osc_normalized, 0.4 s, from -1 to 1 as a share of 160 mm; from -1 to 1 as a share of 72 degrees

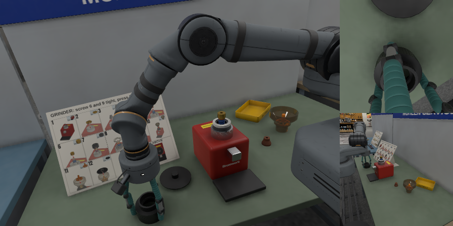R 324 471 23, 1 0 -100, -1 -100 0, 82. Base. Camera -139 465 542, 88 -18 -44, -25 -96 -12

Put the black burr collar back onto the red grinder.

[0.003, -0.002, 0.481, -0.004, -0.001, 0.014, -0.13, 0.000, 0.000, 0.000]
